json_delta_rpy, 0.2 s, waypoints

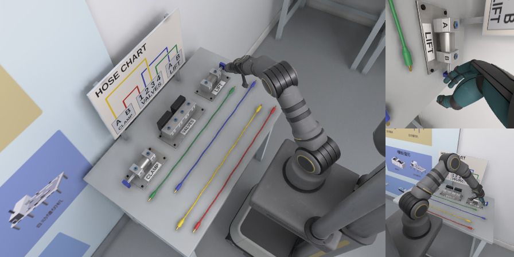R 524 -329 91, -6 -64 -77, 97 16 -20, 26, tips 13 20 104, 20 59 105, 5 59 106. Base. Camera 110 510 1152, 33 -38 -86, -82 -56 -7

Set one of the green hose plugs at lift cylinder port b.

{"arm": {"position": {"x": 6.6, "y": 28.2, "z": -4.6}, "rotation": {"roll": 18.6, "pitch": -5.0, "yaw": -7.4}, "thumb": {"thumb_x": 0.1, "thumb_y": -0.2, "thumb_z": 0.0}, "index": {"index_x": 0.0, "index_y": 0.1, "index_z": 0.0}, "middle": {"middle_x": 0.0, "middle_y": 0.0, "middle_z": 0.2}}, "base": {"forward": 0.8, "left": 0.6, "turn_left": 0.0}}
